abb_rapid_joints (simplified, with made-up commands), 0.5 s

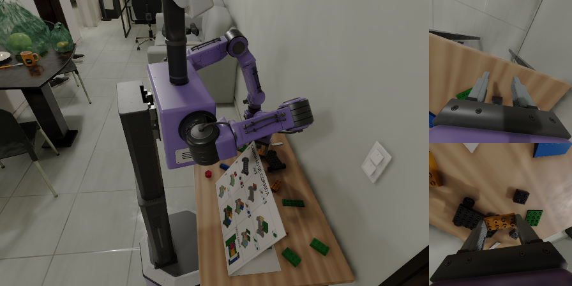R joints 103 4 49 97 -75 -50 57, 439 36 88, 12 12 -99, -72 69 0, 63. L joints 116 -4 -4 94 20 -26 -97, 497 249 53, 0 0 -100, 100 -6 0, 48. Torso joints 804. Base. Camera -88 -759 934, 25 71 -66, 95 -31 3
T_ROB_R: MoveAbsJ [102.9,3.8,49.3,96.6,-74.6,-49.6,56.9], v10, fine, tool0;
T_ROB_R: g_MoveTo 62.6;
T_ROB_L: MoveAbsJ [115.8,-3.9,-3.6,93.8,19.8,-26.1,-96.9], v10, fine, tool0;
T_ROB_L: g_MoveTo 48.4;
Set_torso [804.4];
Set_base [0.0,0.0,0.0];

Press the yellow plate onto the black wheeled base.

T_ROB_R: MoveAbsJ [87.3,4.1,61.9,71.4,-61.7,-62.5,-8.5], v300, fine, tool0;
T_ROB_R: g_MoveTo 50.0;
T_ROB_L: MoveAbsJ [116.0,-3.9,-3.6,94.0,19.8,-26.2,-96.9], v10, fine, tool0;
Set_torso [803.0];
